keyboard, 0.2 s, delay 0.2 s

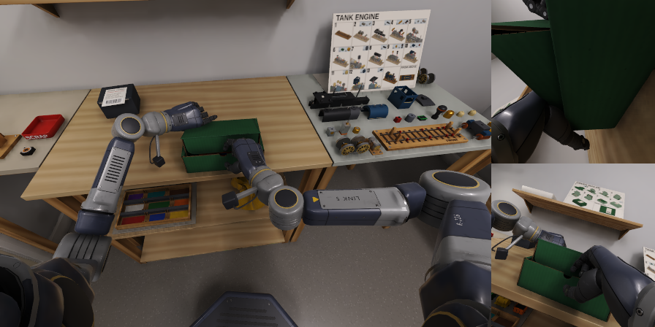R -51 416 378, -52 66 54, -8 -67 74, 18, tips 15 23 125, 15 67 125, 6 43 74, -10 40 66, -22 39 60. L -153 430 555, 14 55 83, -97 25 -1, 65, tips 14 9 123, 16 -97 126, 6 -43 74, -10 -40 66, -22 -39 59. Base. Camera 1312, 0 77 64, 100 0 0

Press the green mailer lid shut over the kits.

R> z4 index 0 2 -1 L> z2 index 0 -3 -2
